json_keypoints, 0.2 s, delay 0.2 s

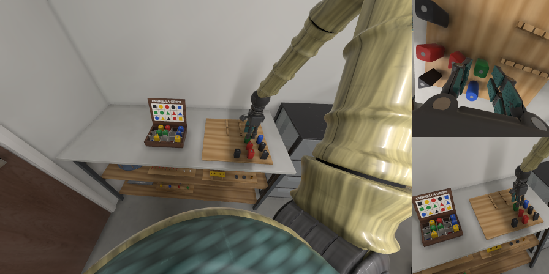R 554 -510 91, 0 -1 -100, 90 -44 0, 44. Base. Head -24 46. Camera 124 -34 660, 64 -28 -72, -41 -91 0
{"arm": {"points": [554.6, -509.4, 210.6, 525.3, -495.8, 90.6, 583.0, -524.2, 90.6]}, "base": [0.0, 0.0, 0.000], "head": [-0.418, 0.799]}

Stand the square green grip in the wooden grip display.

{"arm": {"points": [555.3, -509.4, 192.2, 525.9, -496.2, 72.2, 584.0, -524.0, 72.2]}}
